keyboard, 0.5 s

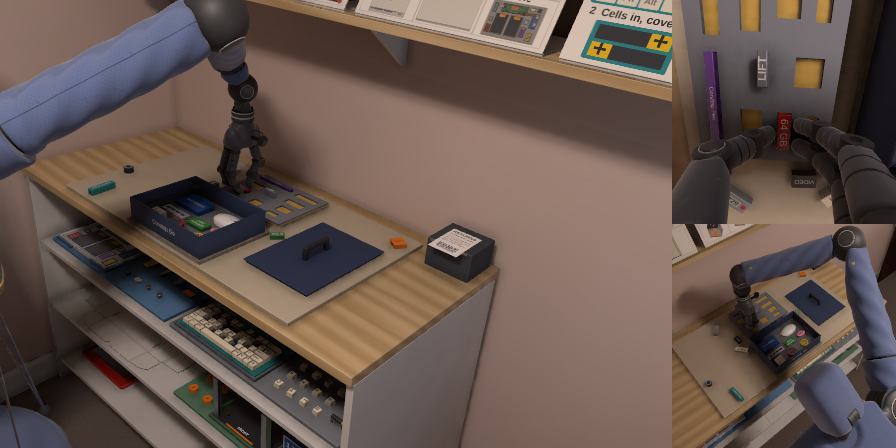R -204 732 1603, 0 100 1, -66 0 -75, 22, tips 0 -23 177, 15 22 178, -15 21 178. Base. Camera 782, 3 47 88, 100 -7 0

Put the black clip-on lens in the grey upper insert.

> a22 r20 w6 z28 thumb 0 -14 0 index 0 14 0 middle 0 14 0
